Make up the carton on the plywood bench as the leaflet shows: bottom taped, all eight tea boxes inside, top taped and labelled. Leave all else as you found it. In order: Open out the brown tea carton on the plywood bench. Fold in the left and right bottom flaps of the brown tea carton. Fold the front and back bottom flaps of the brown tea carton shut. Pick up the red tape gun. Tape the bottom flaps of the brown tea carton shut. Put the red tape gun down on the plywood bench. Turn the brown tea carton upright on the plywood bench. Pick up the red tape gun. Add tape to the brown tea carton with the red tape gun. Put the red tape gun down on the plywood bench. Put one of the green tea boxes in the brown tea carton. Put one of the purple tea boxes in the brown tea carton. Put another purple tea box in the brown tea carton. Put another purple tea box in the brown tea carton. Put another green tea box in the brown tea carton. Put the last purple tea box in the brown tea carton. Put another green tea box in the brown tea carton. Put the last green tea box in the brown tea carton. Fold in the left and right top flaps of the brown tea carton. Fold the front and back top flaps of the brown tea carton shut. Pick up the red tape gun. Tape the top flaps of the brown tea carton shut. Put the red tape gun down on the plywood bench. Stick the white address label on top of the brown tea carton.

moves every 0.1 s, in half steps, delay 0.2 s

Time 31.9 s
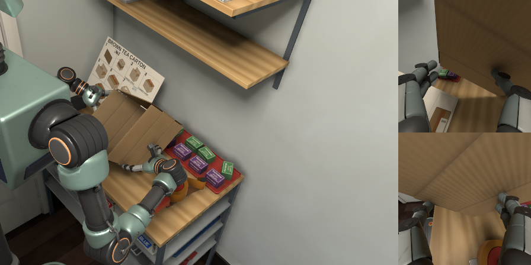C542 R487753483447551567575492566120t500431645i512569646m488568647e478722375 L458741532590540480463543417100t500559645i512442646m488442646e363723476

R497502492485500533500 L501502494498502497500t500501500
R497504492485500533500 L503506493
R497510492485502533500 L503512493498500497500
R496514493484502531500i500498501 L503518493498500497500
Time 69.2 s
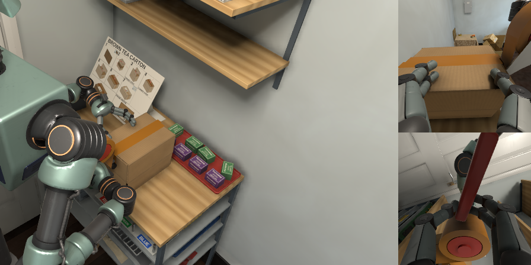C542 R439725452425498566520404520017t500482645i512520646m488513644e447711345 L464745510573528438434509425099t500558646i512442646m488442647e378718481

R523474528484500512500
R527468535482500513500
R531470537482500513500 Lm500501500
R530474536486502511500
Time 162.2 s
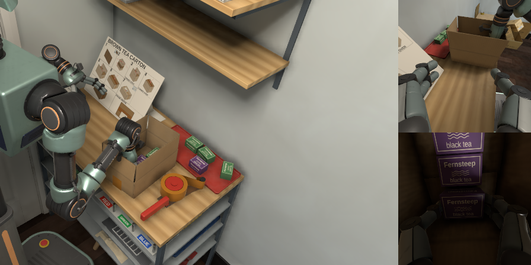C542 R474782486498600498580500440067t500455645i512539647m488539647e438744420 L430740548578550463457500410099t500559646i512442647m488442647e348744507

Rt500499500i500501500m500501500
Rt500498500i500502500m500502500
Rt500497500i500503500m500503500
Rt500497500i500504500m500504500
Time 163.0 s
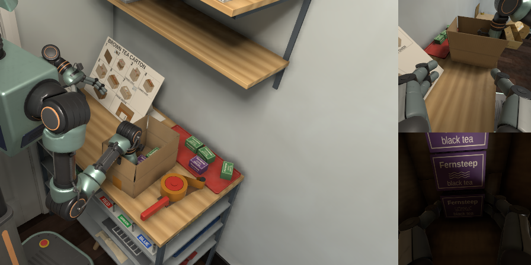C542 R474785486498600497580500440077t500450646i512544647m488544647e437744420 L430740547578550463457500410099t500559646i512442647m488442647e348744507

hold
hold
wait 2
R505462509513500490500
R514428520525500480500
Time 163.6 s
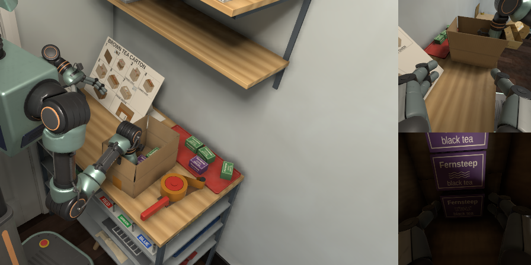C542 R474785486498600497580500440089t500446646i512552647m488552647e437744420 L430740547578550463457500410099t500559646i512442647m488442647e348744507

R525416534527500479500
R535422547524500481500
R544424558522500482500
R545426560521500485500
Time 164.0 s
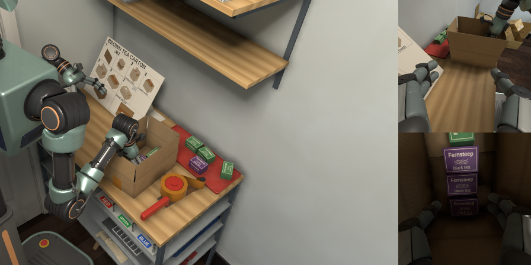C542 R478771492510599513580500440089t500446646i512552647m488552647e437744419 L430739547578550463457500410099t500559646i512442647m488442647e348744507

R545424560521500485500
R543424556520500483500t500501500i500499500m500499500
R539422554520500483500
R536422549521500485500
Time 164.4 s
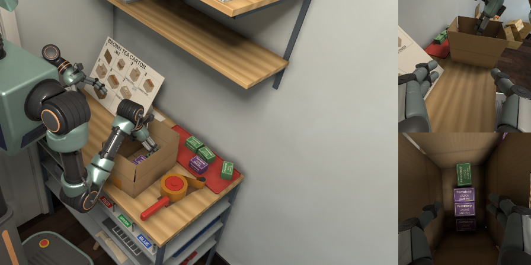C542 R488755506521593528580500440089t500446646i512552647m488552647e445745429 L430740548578550463457500410099t500559646i512442647m488442647e348744507

R543430537520500486500
R556444527518500487500
R571466514514500489500
R584482501513500490500
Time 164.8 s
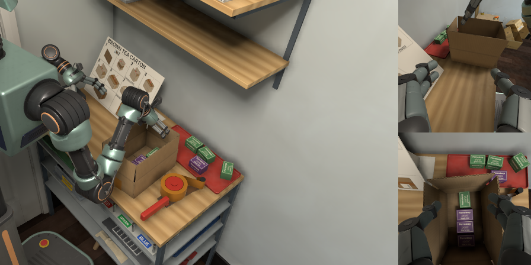C542 R498740516531586541580500439087t500447645i512551647m488551647e455744438 L430740548578550463457500410099t500559646i512442647m488442647e348744507

R594492493512500493500
R600498492512500493500
R604500492511500491500
R604500494511500491500
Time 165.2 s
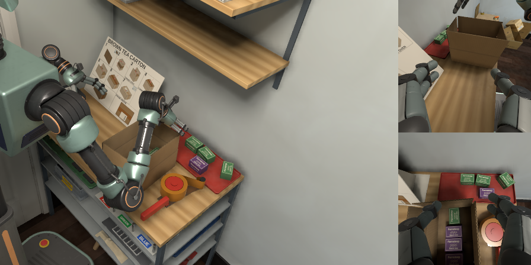C542 R517736517537579548579500439087t500447646i512551647m488551647e480734424 L430740547578550463457500410099t500559646i512442647m488442647e348744506

R599506495509506492500
R592514494508516493500
R585526494506530494500
R577538496503542498500
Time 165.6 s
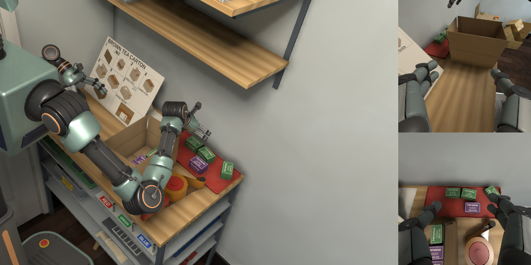C542 R539738516543574552577500437087t500447646i512551647m488551647e496718412 L430740547578550463457500410099t500559646i512442647m488442647e348744506

R570548496502550499500
R568552497499556498500
R562554495499556498500
R559558498499558498500
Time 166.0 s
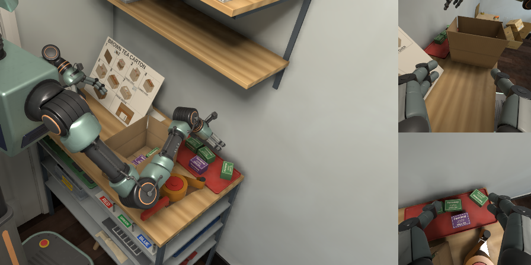C542 R557746515558572538554501416087t500447646i512551647m488551647e492725421 L430740547578550463457500410099t500559646i512442647m488442647e348744506

R554564496499558498500
R547570497499556498500
R540570497499554498500
R536566497499550498500
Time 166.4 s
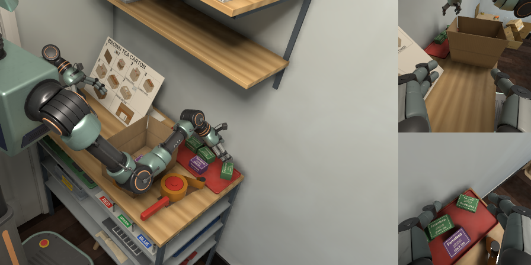C542 R570758513568572514520501402087t500447646i512551647m488551647e486730440 L430740547578550463457500410099t500559646i512442647m488442647e348744506

R522548498499536498500
R507524500500518500500
R497506499500506500500
hold
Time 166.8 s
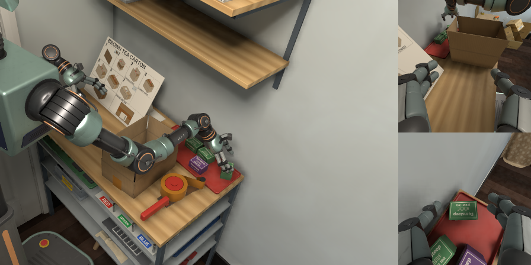C542 R579772512569572490486500401087t500447646i512551647m488551647e485726458 L430740548578550463457500410099t500559646i512442647m488442647e348744506

hold
hold
hold
hold
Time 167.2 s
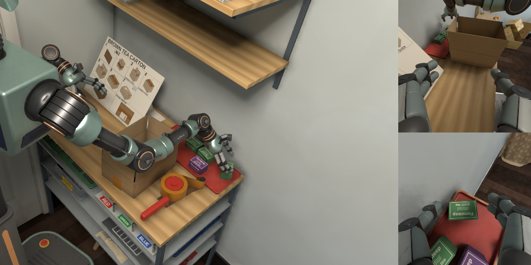C542 R578773512568572488483500401087t500447646i512551647m488551647e485726460 L430740547578550463457500410099t500559646i512442647m488442647e348744506

hold
R497496499
hold
R497496499
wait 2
R496530498
R495560499
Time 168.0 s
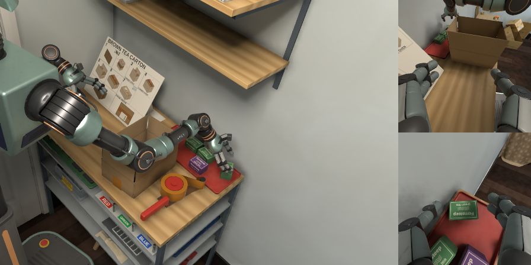C542 R578773512568572488483500401087t500447646i512551647m488551647e485725460 L430740547578550463457500410099t500559646i512442647m488442647e348744506

R496560500
R498542501
R497528499
R496516498
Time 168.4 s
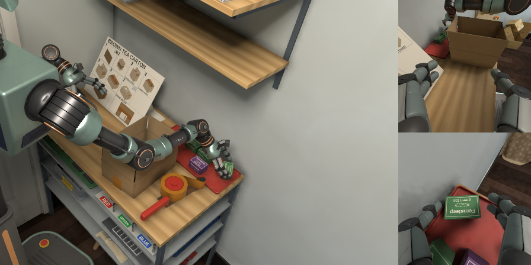C542 R578781512568572488483500401087t500447646i512551647m488551647e484725462 L430740547578550463457500410099t500559646i512442647m488442647e348744506

R496506498
hold
hold
Rt500504500i500497500m500497500
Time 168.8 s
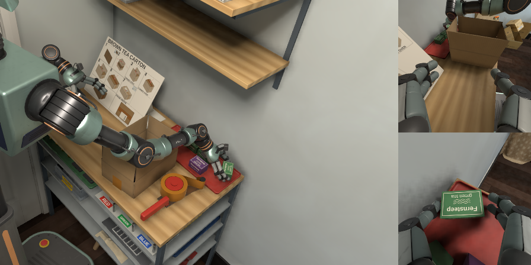C542 R578787513568572488483500401087t500447646i512551647m488551647e484724464 L430740547578550463457500410099t500559646i512442647m488442647e348744506

Rt500512500i500489500m500489500
Ri500489500
Rt500504500i500496500m500491500
Rt500499500i500500499m500500499
Rt500503500i500497500m500498500
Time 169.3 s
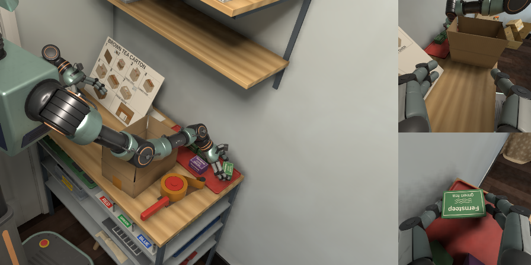C542 R578787513568572488483500401075t500453646i512546647m488546647e484724464 L430740547578550463457500410099t500559646i512442647m488442647e348744506

Rt500509499i500493499m500495499
Rm500494500
R499494498t500512499i500490499m500490499
R499480498i500489499m500489499
R499462498t500512499
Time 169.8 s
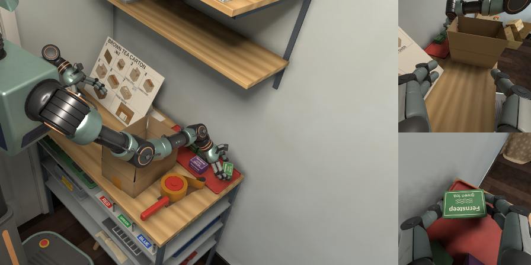C542 R578787513568572488483500401068t500457645i512542646m488542647e484724464 L430740547578550463457500410099t500559646i512442647m488442647e348744506

R496436498
R496418498
R497442499
hold
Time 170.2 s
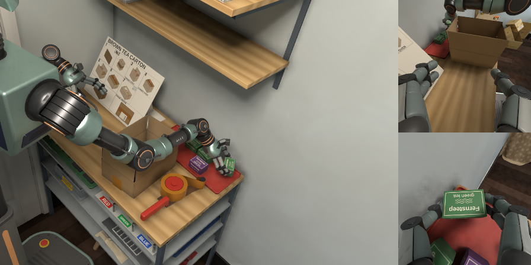C542 R578780512568572488483500401067t500457645i512541646m488541646e484725461 L430740547578550463457500410099t500559646i512442647m488442647e348744506

hold
hold
R483470499500482500500
R466442497500462500500
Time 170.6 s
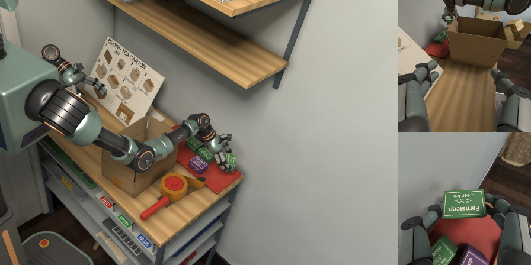C542 R578773512568572488483500401067t500457645i512541646m488541646e485726460 L430740547578550463457500410099t500559646i512442647m488442647e348744506

R455428494500452500500
R451426496500448500500
R447426501500446500500
R442434504500446500500
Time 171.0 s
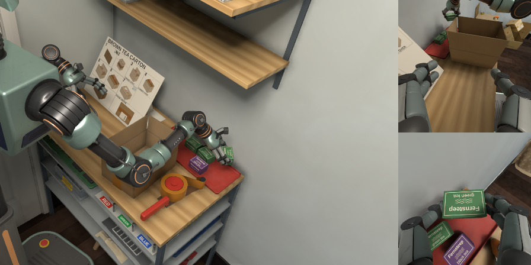C542 R571761513569572507510500401067t500457645i512541646m488541646e484730447 L430740547578550463457500410099t500559646i512442647m488442647e348744506

R435440504500444500500
R430442504500444500500
R426442504500444500500
R425446503501446502500
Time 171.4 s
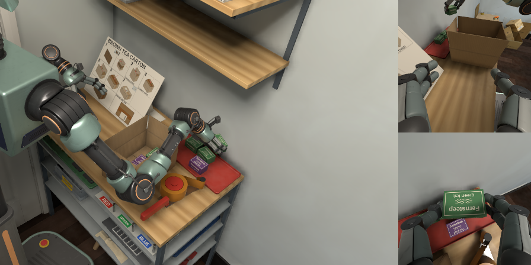C542 R559748514561572533548500412066t500457645i512541646m488541646e488729428 L430740547578550463457500410099t500559646i512442647m488442647e348744506

R419454504501454502500
R413466505501464502500
R405478508500478500500
R396488508
